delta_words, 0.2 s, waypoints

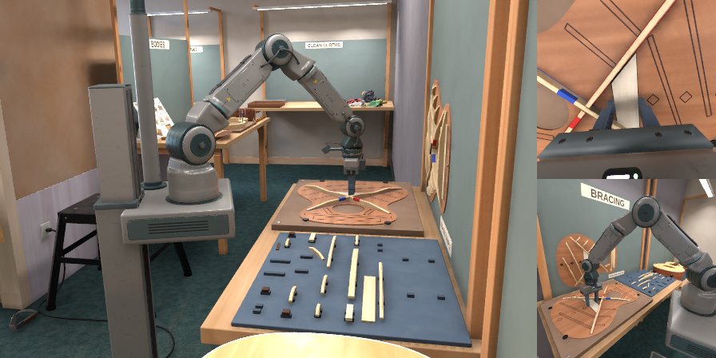R 269 448 1611, 1 100 0, 21 0 98, 41. Base. Camera 482, -1 24 97, 100 3 0

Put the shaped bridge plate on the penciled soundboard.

R down 2 tipaway 0 close 6 B500500500
